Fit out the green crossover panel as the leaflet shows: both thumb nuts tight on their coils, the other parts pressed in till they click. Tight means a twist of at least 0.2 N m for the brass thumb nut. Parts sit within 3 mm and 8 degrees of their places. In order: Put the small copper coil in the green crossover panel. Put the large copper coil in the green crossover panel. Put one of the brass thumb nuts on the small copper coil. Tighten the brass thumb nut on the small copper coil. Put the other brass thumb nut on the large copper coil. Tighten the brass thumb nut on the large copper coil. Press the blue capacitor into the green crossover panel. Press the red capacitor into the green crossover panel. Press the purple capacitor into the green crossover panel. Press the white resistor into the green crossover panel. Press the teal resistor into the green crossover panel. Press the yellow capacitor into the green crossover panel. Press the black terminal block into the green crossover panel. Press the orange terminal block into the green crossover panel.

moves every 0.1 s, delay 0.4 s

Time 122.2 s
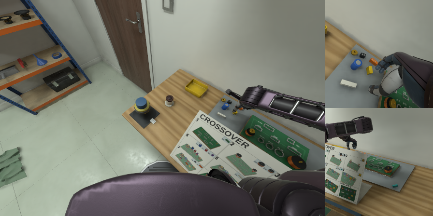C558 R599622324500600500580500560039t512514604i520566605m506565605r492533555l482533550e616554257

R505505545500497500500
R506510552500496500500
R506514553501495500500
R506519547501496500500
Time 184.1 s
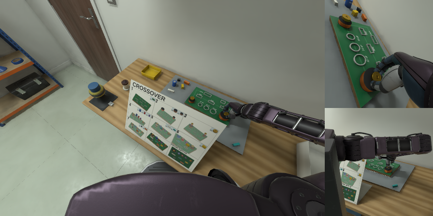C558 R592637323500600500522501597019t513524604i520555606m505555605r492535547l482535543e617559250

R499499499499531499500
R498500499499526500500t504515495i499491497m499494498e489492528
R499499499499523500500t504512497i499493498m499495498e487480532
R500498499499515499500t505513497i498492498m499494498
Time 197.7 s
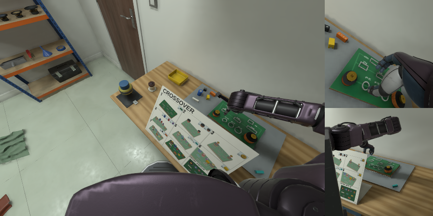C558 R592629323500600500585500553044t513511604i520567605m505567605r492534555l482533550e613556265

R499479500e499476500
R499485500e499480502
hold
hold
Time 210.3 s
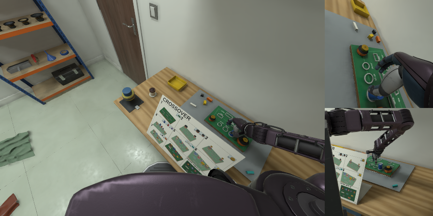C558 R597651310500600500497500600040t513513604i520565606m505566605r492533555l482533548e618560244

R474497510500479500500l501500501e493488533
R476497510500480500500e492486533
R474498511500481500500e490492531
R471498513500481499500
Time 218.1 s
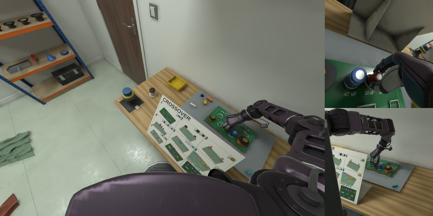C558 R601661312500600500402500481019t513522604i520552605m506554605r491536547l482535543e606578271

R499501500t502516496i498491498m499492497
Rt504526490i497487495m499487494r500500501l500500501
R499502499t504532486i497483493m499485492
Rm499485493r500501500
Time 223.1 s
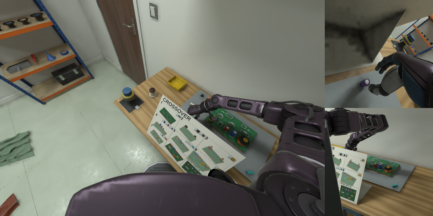C558 R546655326500600500401500513035t513516604i520563605m505563605r492533555l482533550e600574281

R500517499t500508499i500497500m500496499r500501498l500500498
R500525499t500503500i500499500m500499500r500501500l501500500
R499526500t500498500m500501500l501500500
R499523500r500500501l500500501
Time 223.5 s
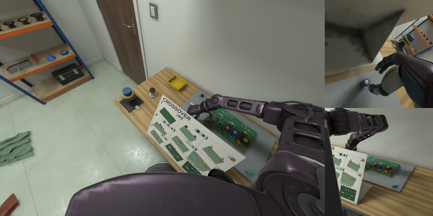C558 R546656326500600500401500514034t513516604i520563605m505563605r492533555l482533550e600574281

R499517500i500501500
R499509500
R499503499
hold
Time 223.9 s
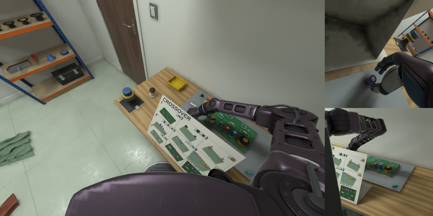C558 R546665326500600499401500513032t513518604i520562605m505562605r492534555l483533550e597581282

hold
Rt500504500i500496500m500496500
hold
Rt500504500i500496500m500495500
Rt500504500i500496500m500495500
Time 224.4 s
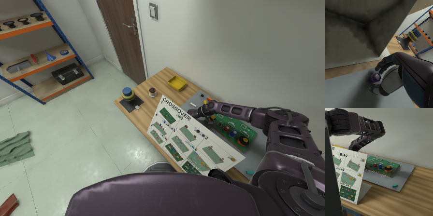C558 R546668326500600500401500514034t513516604i520562605m505562605r492534555l482533550e596583282

Ri500496500m500496500
Rt500503500i500496500m500495500
Rt500503500i500496500m500495500
Rt500503500i500496500
Rt499503500i500496500m500495500
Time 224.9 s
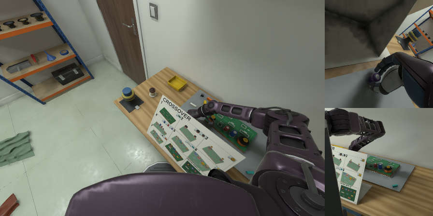C558 R546668326500600500401500514023t513521604i520557605m505556605r492534555l482533550e596583282

Rt499499500i500495500m501500500
Rt500502500i500499500m500499500
Rt501508498i499498499m500498498r500500499l500500499
Rt502513496i499497498m499495497r500500497l501500498
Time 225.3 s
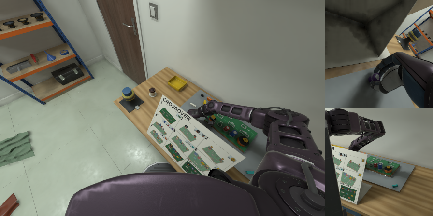C558 R546668326500600500401500514016t513523604i520553605m505552605r492534555l482533550e596583282

Rt501511497m500496498
R499495499i499495498m500495498l501500498
R500485499r500500498l500500498e506487501
R508475499500498500500i499494499r500500498
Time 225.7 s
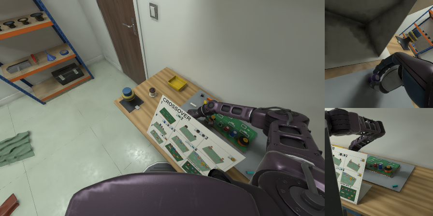C558 R546668326500600500401500514015t513524604i520551605m505551605r492534555l482533550e596583282

R520469497500496500500r500500498l500500498
R533470495500494500500t501511497i499494498m499494498r500500498
R545474493500492500500r500500498l500501498
R552482492500491500500r500500498
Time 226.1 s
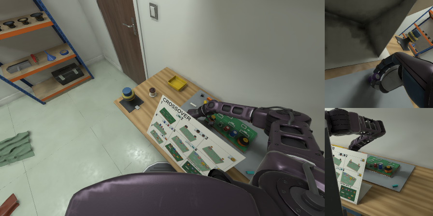C558 R546664326500600500401500514014t513525604i520552605m506551605r492534552l482533547e598579282

R555490492500490500500m500495498r500501498l500501498e511492486
R555495493500490500500
R556499493500490499500
R552505493499491499500
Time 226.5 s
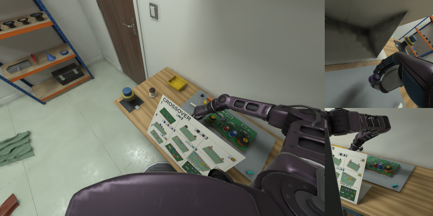C558 R560654324500600500400500505013t513525604i519551605m505550605r492534550l482534545e605573275

R547510493499492499500t500511497r499501499l500501499
R534514495500494500500
R521517497500496499500
R509514498500498499500
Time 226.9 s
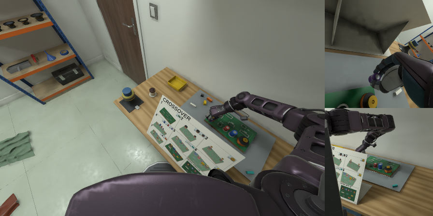C558 R582652322500600501400500492013t513525604i519551605m505550605r492535548l482534544e607573272

R503507499
hold
hold
hold
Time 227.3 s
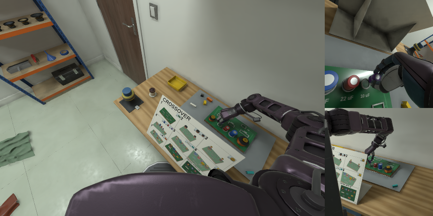C558 R594658320499600500401499485013t513525604i519551605m505550605r491536547l482535543e603578274

R499501500
R499503500
R499505500
R499506499
R498507499
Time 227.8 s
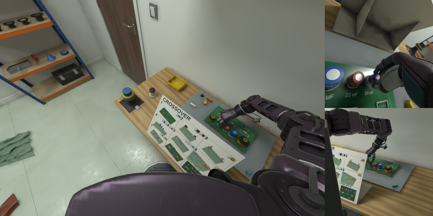C558 R595659320500600500401500484013t513525604i519551605m505550605r491536547l482535543e603578275

R499506499
R499503500
hold
hold
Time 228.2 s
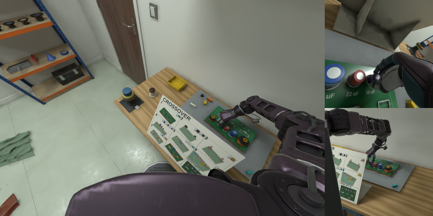C558 R595661320500600500401500484013t513525604i519551605m505550605r491536547l482535543e602580275

R499500499t501515496i499493498m500494498
R499501499t502524491i498488496m500489495l500500501
Rt503530486i498485494m499486493
R499502499i498484494
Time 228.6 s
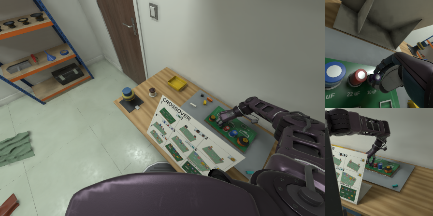C558 R595663320500600500401500484013t513525604i519551605m505550605r491536547l482535543e601581276

R499504499t503530486m499485493
R499506500l501500499
R499508499i497484493
R499510499
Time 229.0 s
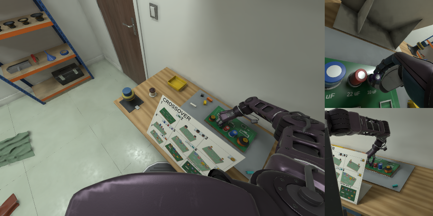C558 R595663320500600500401500484012t512526604i520551605m505550605r491536547l481535543e601581276

R499511498
R499512498
Rt504530486i495486494m499485492
hold
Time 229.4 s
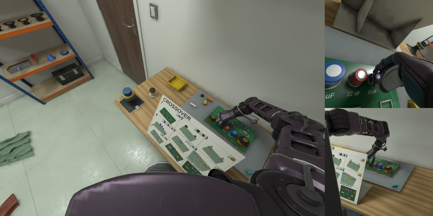C558 R595664321500600500401500485011t512527604i522550605m505550605r491536547l482535543e601582277

R500507498
R500502497
R500497497e505493499
R500494497
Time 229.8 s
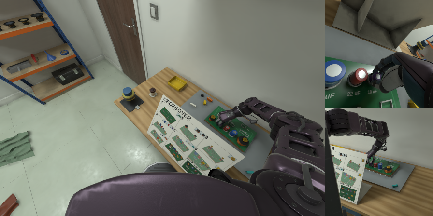C558 R595664322500600501401500485012t513526604i521550604m507550605r491536547l482535543e601583278

hold
R499495498
hold
hold
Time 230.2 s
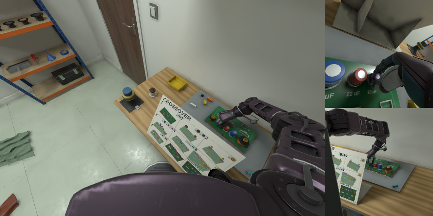C558 R595663320500600500401500484013t512526604i519551605m508551605r491536547l482535543e601580276

Rt504523491i499488496m497487494
Rt501508498i500496499m499496498
Rt500499500i500501500m500501500
Rt500497500i499503500m501504500
Rt500496500i499505500m501505500
Rt501493500i500510500m500510499r500500501l500499503
Ri500507500m499507499r500498505
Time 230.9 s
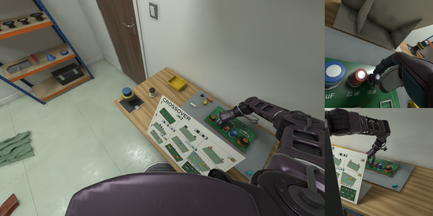C558 R594663320500600500401500484014t512525604i520551605m507551605r491536547l482535543e601580275

Rt501497500m499504500r500499504l501498505
Rm498500500l500500503
R499499500t500501500r500500502l500500502
Rl500500501e499507497
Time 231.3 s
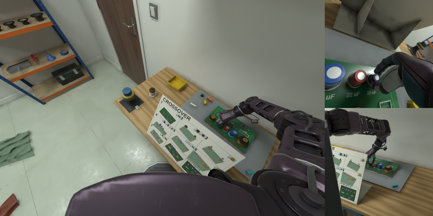C558 R595662320500600500401500484026t512519604i520558605m508559605r491536548l482535544e602579276

Rm499500500r500500502l500500501
Rl500500501e499511494
R498495501500502500500r500500502l500500501
R495487503500507500500
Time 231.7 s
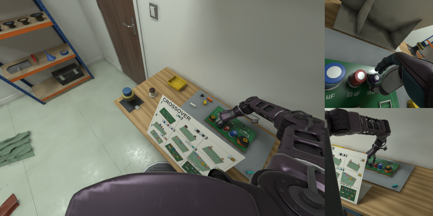C558 R595662320500600500401500484030t513518604i519560605m506560605r491534552l482534548e602580276

R492482508500515500500
R486482513500525500500r500500501
R483485518500532500500
R480488521500536500500
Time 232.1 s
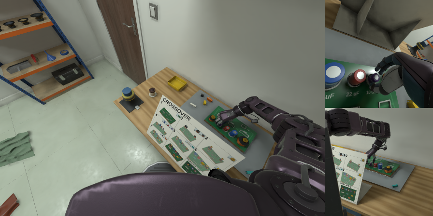C558 R594661321500600500401500486030t513518604i519560605m505560605r491534554l481534549e603582273

R480491522501538500500
R479494522501539500500
R480495521501539500500
R480496521500539500500
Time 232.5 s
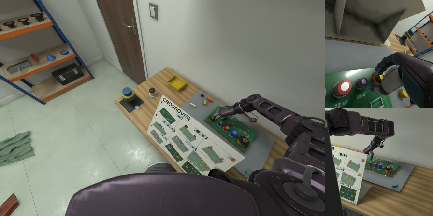C558 R590655326500600500402501519030t513518604i519560605m505560605r491534555l481534549e607577268

R481497520501535500500
R482498518501530501500
R484498515501527501500
R485499514500526501500e495500510
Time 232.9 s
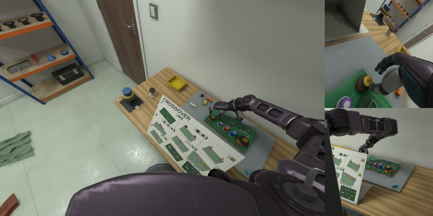C558 R582653335501600499424501565030t513518604i519560605m505560605r491534555l481534549e609574266

R483499516500529500500e492509510
R482500519500532500500e488518511
R482500522501537500500e484524513
R482501522501538500500e479525518
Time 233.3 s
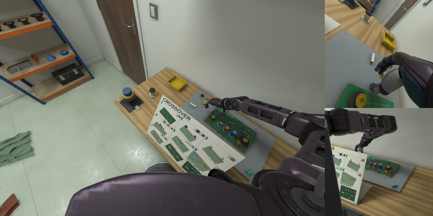C558 R576652341500600499455501589030t513518604i519560605m505560605r491534555l481534549e608572270

R481503523501539499500e473525523
R480504522500539499500e466524528
R481507521500538499500
R483508518500533499500
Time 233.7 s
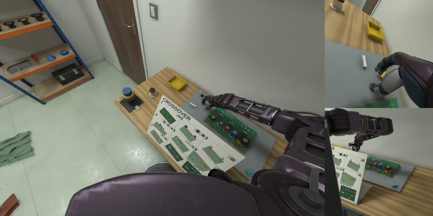C558 R570652349499600499496501600030t513518604i519560605m505560605r491534555l481534549e602580275

R487510513500525499500
R491511509500518499500
R495508504500510500500
hold
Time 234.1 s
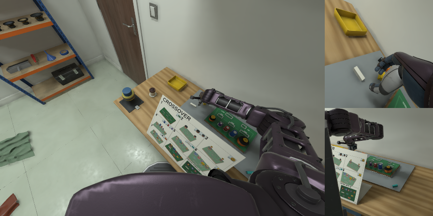C558 R563654357499600500545500589030t513518604i519560605m505560605r491534555l481534549e589588285

hold
hold
R498507500t500503500i500499500m500499500l501499501
R497515501t501512498i500495499m500495499r500500499l501499500
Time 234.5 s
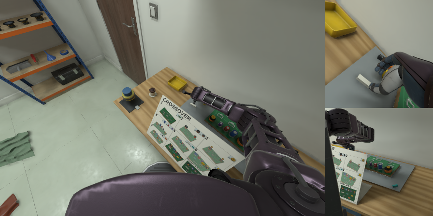C558 R560658361499600500563500578030t513518604i519560605m505560605r491534555l481534549e582592289

R496522501t500504500i500498500m500498500r501500500l501499501
R497522500t501513497i500493499m500493498r500500498l500500499
R498519499t499495501i500501501m500501501r500500501l500500501
R499515499
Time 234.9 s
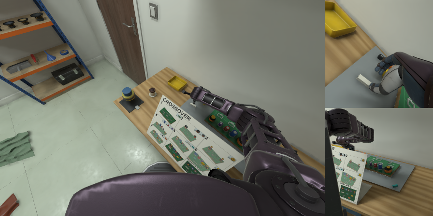C558 R560659361500600500563500578028t513519604i519560605m505560605r491534555l482533550e580593289

hold
hold
R499500499
hold
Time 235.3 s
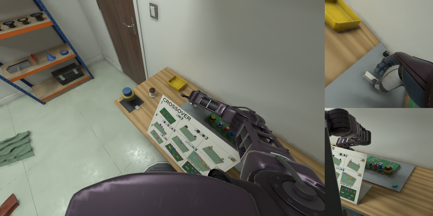C558 R559668361500600500563501578017t513527603i520556605m505556605r492534555l482533550e577596289

hold
Rt500505500i500494500m500494500
hold
Rt500505500i500493500
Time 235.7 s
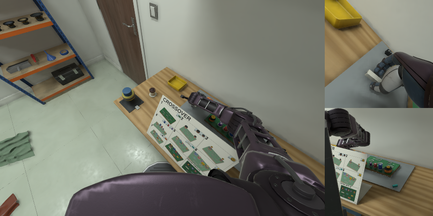C558 R559669361500600500563500578025t512521604i519558606m505558605r492534556l482533550e576597289

Rt500504500i500493500m500494500
Rt500504500i500494500m500494500
Rt500504500i500493499
Rt500501500i500497499m500498499
Rt501506498i500496498m500498498r500500499l500500499
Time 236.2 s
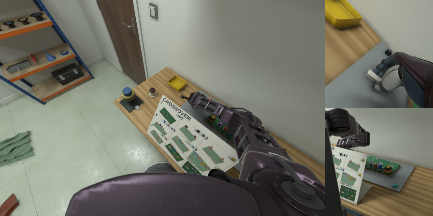C558 R559669361500600500563500578014t512526604i520552606m505552606r492534556l482533550e576597289

Rt501511496i499495498m500496497r500500497l500500498
Rt502514496i499494498m500495498l501500498
R499493499t502513496l501500498
R499483499m499494498r500500498l501501498e509491502
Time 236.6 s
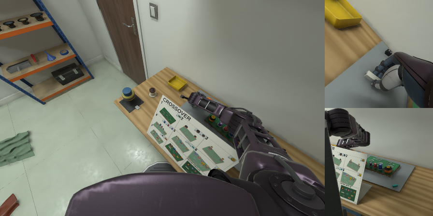C558 R559669361500600500563500578010t512526605i520547606m505548606r492534556l482533550e576597289

R499470500i498493497r500500498e514485502
R499459500r500500498l500500498e518481501
R499455499e518481500
R500456499r500500498l500500498e516481501
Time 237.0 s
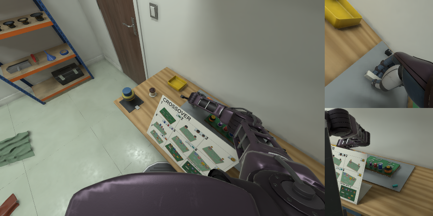C558 R559668361500600500563500578008t512528604i521548606m506549605r492534553l482533548e577596289

R499468499
R499483500
R499495499i499493498r500501498l500501498
hold
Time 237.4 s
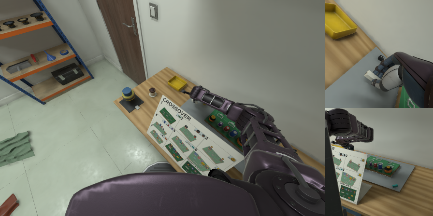C558 R559653361500600500563500578008t512528604i520548605m505548605r492534551l482533546e584589290

hold
B500499499
Rr500501499l500501499 B496496489
B489489472
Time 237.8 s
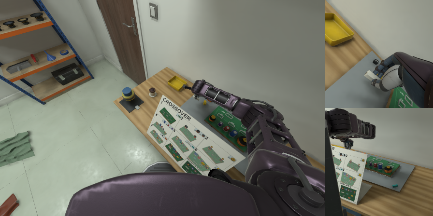C558 R559647361500600500563500578008t512528604i520548606m505548605r492534549l482534544e585587290

B482482455
B478477444
B477476442
B480479448
